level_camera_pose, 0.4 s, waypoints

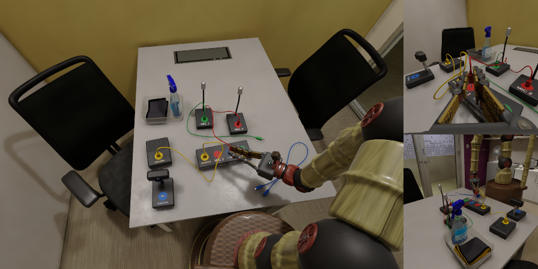R 132 720 363, -84 20 51, 53 1 85, 12. Base. Head 3 58. Camera 855, 0 85 53, 100 0 0
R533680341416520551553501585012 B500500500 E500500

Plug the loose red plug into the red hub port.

R526686345416521550552502586000 B501500500 E499500
